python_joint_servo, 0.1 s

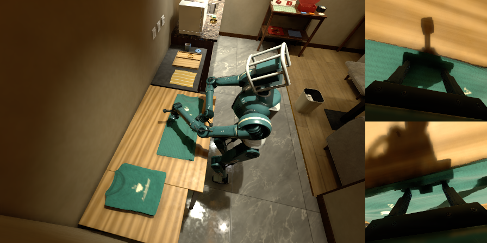R joints 67 13 -102 106 -145 85 101, 405 17 20, 47 1 -88, -1 100 0, 76. L joints 59 -1 -59 48 -143 78 43, 608 17 18, 26 0 -97, 1 -100 0, 77. Torso joints 413. Base. Camera 348 839 1159, 11 -59 -80, -97 -22 3
right.servo_j([1.161, 0.221, -1.785, 1.842, -2.530, 1.479, 1.760])
right.gripper.move(0.076)
left.servo_j([1.024, -0.025, -1.037, 0.844, -2.501, 1.364, 0.749])
left.gripper.move(0.077)
torso.move(0.413)
base.move(0.000, 0.000, 0.000)

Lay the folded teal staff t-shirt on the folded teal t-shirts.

right.servo_j([1.159, 0.222, -1.786, 1.830, -2.531, 1.468, 1.754])
left.servo_j([1.024, -0.032, -1.037, 0.822, -2.500, 1.351, 0.742])
